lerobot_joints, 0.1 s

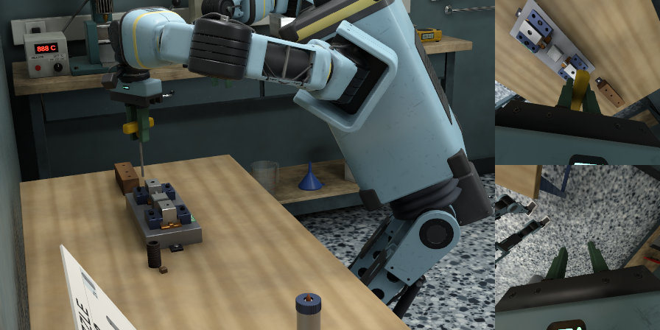R joints 136 55 -101 117 -77 90 -5, 441 -257 165, 0 -1 -100, 91 -42 0, 39. L joints 148 59 -115 108 -74 87 109, 471 323 178, 0 0 -100, 89 -45 0, 18. Torso joints 416. Base. Camera -73 1671 587, 21 -92 -32, -98 -21 -4
{"right_j1.pos": 136.2, "right_j2.pos": 55.1, "right_j3.pos": -101.4, "right_j4.pos": 116.7, "right_j5.pos": -77.3, "right_j6.pos": 90.0, "right_j7.pos": -4.7, "right_grip.pos": 35, "left_j1.pos": 147.7, "left_j2.pos": 58.6, "left_j3.pos": -115.5, "left_j4.pos": 108.1, "left_j5.pos": -74.2, "left_j6.pos": 87.3, "left_j7.pos": 108.7, "left_grip.pos": 16, "t1.pos": 415.5, "forward.pos": 0.0, "left.pos": 0.0, "turn_left.pos": 0.0}

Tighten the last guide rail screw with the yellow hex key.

{"right_j1.pos": 136.3, "right_j2.pos": 55.2, "right_j3.pos": -101.4, "right_j4.pos": 116.7, "right_j5.pos": -77.3, "right_j6.pos": 90.0, "right_j7.pos": -4.7, "right_grip.pos": 35, "left_j1.pos": 149.6, "left_j2.pos": 57.7, "left_j3.pos": -118.0, "left_j4.pos": 106.9, "left_j5.pos": -73.2, "left_j6.pos": 86.5, "left_j7.pos": 134.5, "left_grip.pos": 12, "t1.pos": 415.5, "forward.pos": 0.0, "left.pos": 0.1, "turn_left.pos": 0.0}
